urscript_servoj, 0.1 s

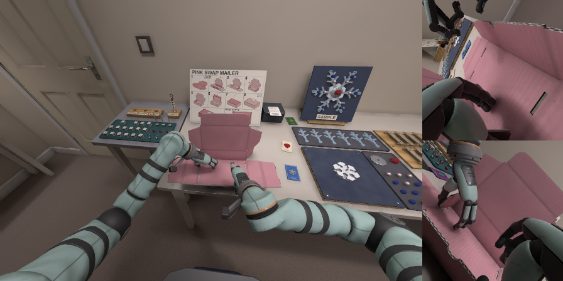R joints 52 38 -63 132 34 -108 108, 443 -39 71, 34 8 -94, 91 21 35, 28, tips 13 11 90, 13 68 91, 5 36 63. L joints 41 20 -16 93 86 -100 -29, 530 80 15, 25 -2 -97, -1 100 -2, 53, tips 10 -9 104, 16 -75 105, 4 -74 105. Torso joints 192. Base. Camera 175 8 535, 70 9 -70, 10 -99 -2
servoj([0.9114, 0.6656, -1.0993, 2.3018, 0.5947, -1.8918, 1.8786]) # right
rq_move(165) # right
set_thumb([0.013, 0.011, 0.090]) # right
set_index([0.013, 0.068, 0.091]) # right
set_middle([0.005, 0.036, 0.063]) # right
servoj([0.7231, 0.3464, -0.2776, 1.6283, 1.4941, -1.7387, -0.5037]) # left
rq_move(87) # left
set_thumb([0.010, -0.009, 0.104]) # left
set_index([0.016, -0.075, 0.105]) # left
set_middle([0.004, -0.074, 0.105]) # left
set_torso([0.192])
set_base([0.000, 0.000, 0.0000])

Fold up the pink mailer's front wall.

servoj([0.9581, 0.6470, -1.0141, 2.2660, 0.8609, -1.9861, 1.9054]) # right
rq_move(166) # right
set_index([0.013, 0.068, 0.092]) # right
servoj([0.7180, 0.3379, -0.2806, 1.5960, 1.4687, -1.7247, -0.5327]) # left
rq_move(77) # left
set_thumb([0.012, -0.005, 0.105]) # left
set_index([0.017, -0.073, 0.105]) # left
set_torso([0.191])
set_base([0.000, 0.000, 0.0003])
